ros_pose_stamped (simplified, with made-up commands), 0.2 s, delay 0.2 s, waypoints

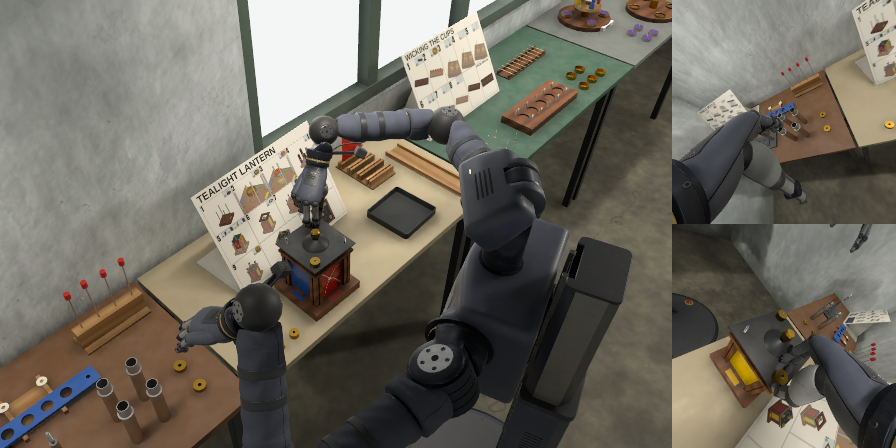R 528 -171 188, 0 0 -100, -12 99 0, 19, tips 16 29 125, 24 62 126, 7 64 126, -10 43 56, -22 42 51. L 442 344 347, 0 0 -100, -100 0 0, 96, tips 15 12 123, 21 -106 124, 4 -106 125, -13 -107 122, -28 -104 102. Base. Camera -26 826 1287, 32 -64 -70, -90 -45 0
right_pose: {position: {x: 0.5277, y: -0.1705, z: 0.1875}, orientation: {x: -0.060, y: 0.998, z: 0.001, w: 0.001}}
right_gripper: {position: 0.0186}
right_thumb: {thumb_x: 0.0155, thumb_y: 0.0293, thumb_z: 0.1250}
right_index: {index_x: 0.0241, index_y: 0.0620, index_z: 0.1257}
right_middle: {middle_x: 0.0067, middle_y: 0.0638, middle_z: 0.1261}
right_ring: {ring_x: -0.0099, ring_y: 0.0430, ring_z: 0.0559}
right_little: {little_x: -0.0219, little_y: 0.0420, little_z: 0.0505}
left_pose: {position: {x: 0.4421, y: 0.3436, z: 0.3474}, orientation: {x: 0.707, y: -0.707, z: 0.000, w: 0.000}}
left_gripper: {position: 0.0960}
left_thumb: {thumb_x: 0.0150, thumb_y: 0.0120, thumb_z: 0.1231}
left_index: {index_x: 0.0211, index_y: -0.1057, index_z: 0.1242}
left_middle: {middle_x: 0.0040, middle_y: -0.1062, middle_z: 0.1253}
left_ring: {ring_x: -0.0126, ring_y: -0.1069, ring_z: 0.1215}
left_little: {little_x: -0.0282, little_y: -0.1044, little_z: 0.1022}
base: {forward: 0.0000, left: 0.0000, turn_left: 0.000}

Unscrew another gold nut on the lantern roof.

right_pose: {position: {x: 0.5284, y: -0.1710, z: 0.1871}, orientation: {x: 0.241, y: 0.971, z: -0.001, w: 0.000}}
right_gripper: {position: 0.0285}
right_thumb: {thumb_x: 0.0154, thumb_y: 0.0249, thumb_z: 0.1239}
right_index: {index_x: 0.0232, index_y: 0.0689, index_z: 0.1248}
right_middle: {middle_x: 0.0067, middle_y: 0.0688, middle_z: 0.1250}
right_ring: {ring_x: -0.0099, ring_y: 0.0410, ring_z: 0.0599}
right_little: {little_x: -0.0219, little_y: 0.0410, little_z: 0.0535}
left_pose: {position: {x: 0.4429, y: 0.3434, z: 0.3471}, orientation: {x: 0.707, y: -0.707, z: 0.000, w: 0.001}}
base: {forward: 0.0004, left: 0.0001, turn_left: 0.000}
